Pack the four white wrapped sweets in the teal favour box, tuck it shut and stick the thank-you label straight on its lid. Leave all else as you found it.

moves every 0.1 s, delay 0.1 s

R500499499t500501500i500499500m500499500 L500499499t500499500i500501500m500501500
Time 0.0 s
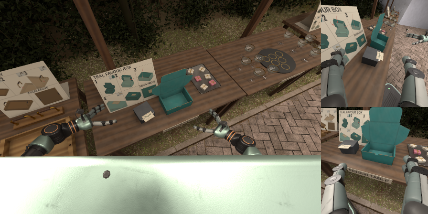C562 R564675324437533571573495568126t500425646i512574647m488574647e599614215 L427655323573536558568476430126t500575645i512426647m488426647e380598218

R507502488494497494500t500509500i500491500m500491500 Lt500491500i500509500m500509500
R518506470484493486500t500512500i500488500m500488500 Lt500488500i500512500m500512500
R526508457478490480500t500511499i500489499m500489499 Lt500489500i500511500m500511500
R528508452476489477500t500508499i500490499m500490499 Lt500492500i500511500m500511500
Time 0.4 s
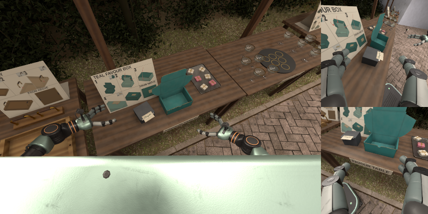C562 R571677313440556557567496574108t500437646i512562647m488562647e610604212 L427655323573536558567476430109t500564646i512438647m488438647e380598218

R527506453476490477500t500506500i500489500m500489500 Lt500494500i500511500m500511500
R525505453476491477500t500506500i500488500m500488500 Lt500494500i500511500m500511500
R524503453477492477500t500506500i500488500m500488500 Lt500494500i500511500m500511500
R523501452478492477500t500507500i500488500m500488500 Lt500493500i500511500m500511500
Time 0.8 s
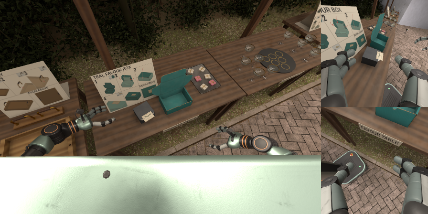C562 R581680293458587526555502583086t500445646i512548647m488548647e626585215 L427655323573536558568476430088t500556646i512451647m488451647e380598218

R524498450479493476500t500508500i500490500m500490500 Lt500492500i500511500m500511500
R523496451481494477500t500509500i500495500m500495500 Lt500492500i500511500m500511500
R523493451482495478500t500509500i500496500m500496500 Lt500491500i500512500m500512500
R523491451483495478500t500509500 Lt500491500i500512500m500512500
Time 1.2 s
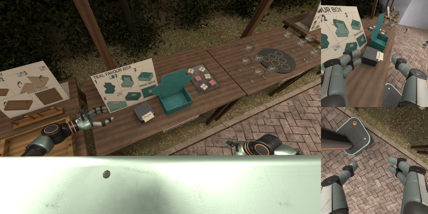C562 R590680275484599500550508587069t500453646i512540647m488540647e632576219 L427655323573536558568476430068t500548646i512462647m488462647e380598218

R518492464488497484500t500501500i500496500m500496500 Lt500491500i500512500m500512500
R509495482494499492500t500509499i500490499m500490499 Lt500489500i500506500m500506500
Rt500503500i500498500m500498500 Lt500488500i500506500m500506500
Rt500511498i500495499m500495499 Lt500487500
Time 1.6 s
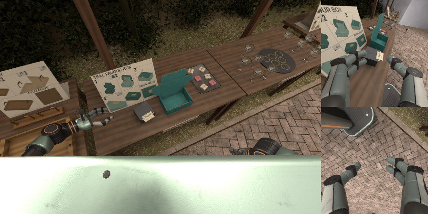C562 R597677262503599486548511587055t500461645i512533646m488533646e634571221 L427655323573536558568476430044t500535646i512474647m488474647e380598218

Rt500499500i500505500m500505500 Lt500496499i500505499m500505499
Lt500498500i500501500m500501500
Lt500497500 B500499502
Lt500496500i500499500m500499500 B499495508
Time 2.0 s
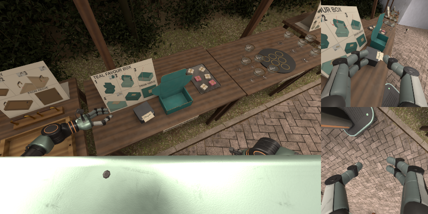C562 R597677262503599486548511587057t500462645i512537646m488537646e633571220 L427655323573536558568476430032t500527646i512478647m488478647e380598218

B498489517
B498483526
B497477535
B497472543
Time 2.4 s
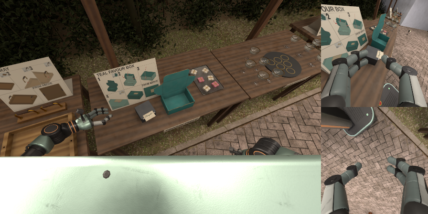C562 R597677262503599486548511587059t500462645i512537646m488537646e634571220 L427655323573536558567476430030t500524646i512477647m488477647e381598218

B496467551
B497464557
B496459563
B496455570
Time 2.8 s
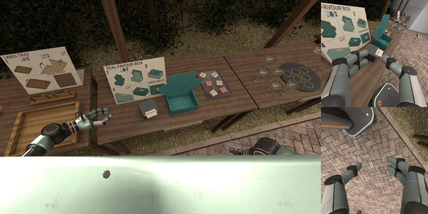C562 R597677263503599486548511587059t500462645i512537646m488537646e634571221 L427655323573536558567476430030t500524646i512477647m488477647e380598218

B496453573
L502499500 B496450579
B496446583
B496445585
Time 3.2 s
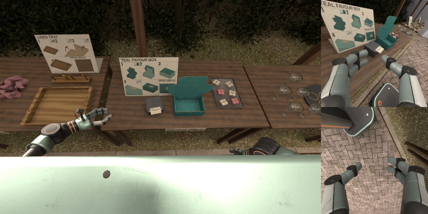C562 R597677263503599486548511587059t500462645i512537646m488537646e631571217 L427655323573536558567476430030t500524646i512477647m488477647e377598223

B496445586
B496444588
B496445585
B496444587
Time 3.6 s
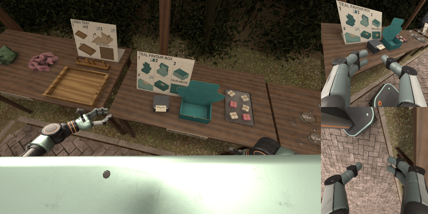C562 R597677263503599486548511587059t500462645i512537646m488537646e633571221 L427655323573536558568476430030t500524646i512477647m488477647e380598219

B496447584
B496449580
B496452575
B496454571
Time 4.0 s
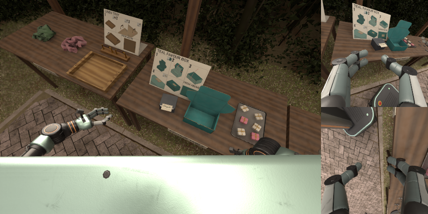C562 R597677263503599486548511587059t500462645i512537646m488537646e633571221 L427655323573536558568477430030t500524646i512477647m488477647e379598219

B496458566
B496461561
B496466554
B496471546
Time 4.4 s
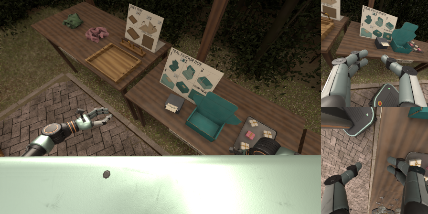C562 R596677263503599486548511587059t500462645i512537646m488537646e633571221 L427655323573536558568477430030t500524646i512477647m488477647e379598218

B497475539
B498481530
B498486522
B499492513
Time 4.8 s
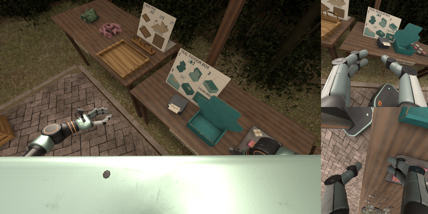C562 R596678263503599486548511587059t500462645i512537646m488537646e633571220 L427655323573536558568477430030t500524646i512477647m488477647e379598218

hold
R498499499
hold
hold
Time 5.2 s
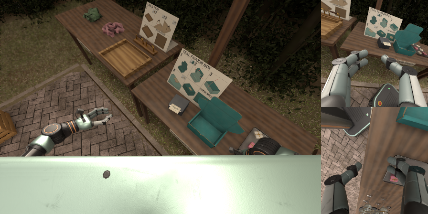C562 R597677262503599486548511587059t500462645i512537646m488537646e633572220 L427655323573536558568476430030t500524646i512477647m488477647e380598218

hold
hold
R501501499 L501500499
R500506499e500507500 L500506499e500507500
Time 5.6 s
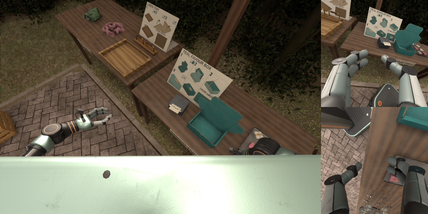C562 R597678262503599486548511587059t500462645i512537646m488537646e633572220 L427655323573536558568476430030t500524646i512477647m488477647e380598218

R500514500e500515501 L499515500e500515500
R499522500e498525496 L499522500e501523500
R499525500e495531492 L500524500e502525500
R500524500e497527495 L501523499e501524500
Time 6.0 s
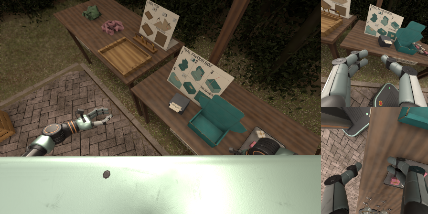C562 R597678262503599486548511587059t500462645i512537646m488537646e633572219 L427656323573536558568476430030t500524646i512477647m488477647e380597218

R501517500e506512510 L501517499e497518500
R500509499e507503511 L500508499e496509500
Re503500505
hold
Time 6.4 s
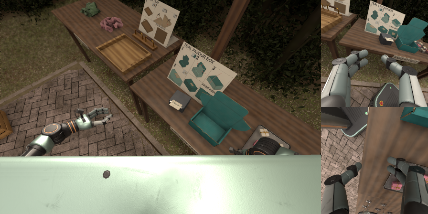C562 R597677262503599486548511587059t500462645i512537646m488537646e633571220 L427655323573536558567476430030t500524646i512477647m488477647e379597218

hold
L500500499
R502500500 L500500500
R515505506500499497500
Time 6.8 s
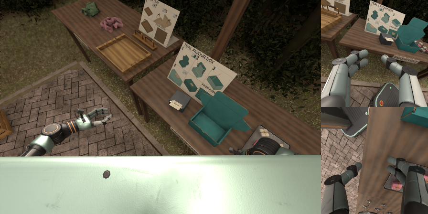C562 R597677263503599486548511587059t500462645i512537646m488537646e634571221 L427655323573536558568476430030t500524646i512477647m488477647e380598218

R532511513500498493500
R543515517500498491500
R546515517500498491500
R546515517500498491500
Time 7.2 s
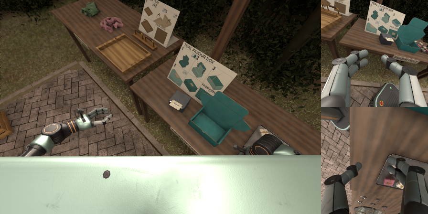C562 R613683269514598486547506588059t500462645i512537646m488537646e630578218 L427655323573536558568476430030t500524646i512477647m488477647e380598218

R545514517500498490500
R540512515500498491500
R534510513500498492500
R522506508
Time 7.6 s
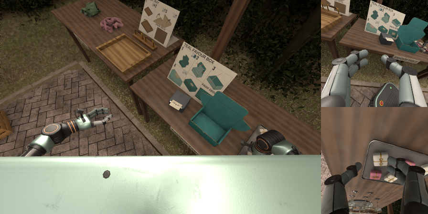C562 R630688275526596486545501589059t500462645i512537646m488537646e625588218 L427655323573536558568476430030t500524646i512477647m488477647e380598218

R509502503
hold
hold
hold
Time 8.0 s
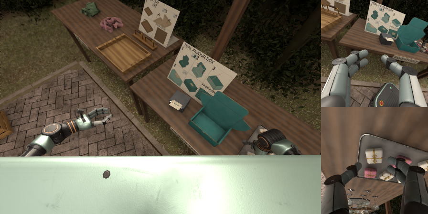C562 R632689276527595486545500590059t500462645i512537646m488537646e625589219 L427655323573536558568476430030t500524646i512477647m488477647e380598218

hold
hold
R499499499
hold
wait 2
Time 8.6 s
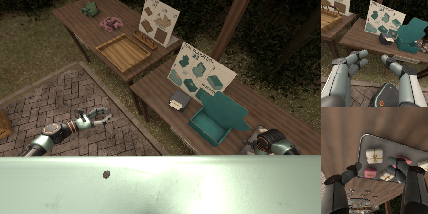C562 R632689276527595486545500590059t500462645i512537646m488537646e625589219 L427655323573536558568476430030t500524646i512477647m488477647e380598218

R504508498500499499500
R507517497
R507521496
R506519497501499500500
